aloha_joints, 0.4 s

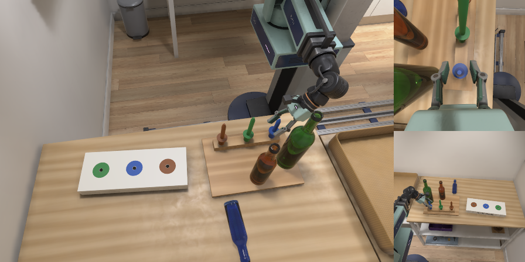R joints -86 85 16 11 -37 -80 -95, 223 496 112, 60 6 -80, 9 -100 0, 46. Torso joints 625. Camera 571 931 854, -7 -52 -85, -99 15 -1
[-1.495, 1.487, 0.016, 0.011, -0.643, -1.403, -1.655, 0.48, 0.625]

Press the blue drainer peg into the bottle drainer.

[-1.493, 1.486, 0.016, 0.011, -0.643, -1.402, -1.655, 0.06, 0.625]
